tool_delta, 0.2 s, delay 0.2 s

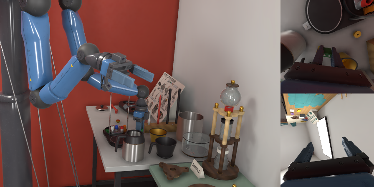R 15 235 974, 80 21 -57, 58 0 81, 94. L 43 696 1677, 0 100 0, 39 0 92, 27. Base. Camera 781, 2 28 96, 100 -7 0

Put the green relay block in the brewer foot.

L512467417501500480473 B500500500
